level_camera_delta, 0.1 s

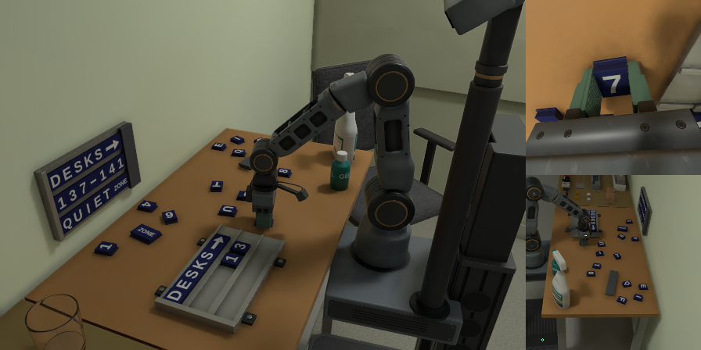R 3 675 957, -1 100 0, -13 0 -99, 33. Base. Camera 690, 0 49 87, 100 0 0

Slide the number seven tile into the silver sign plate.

R500494500500500500491 B500500500
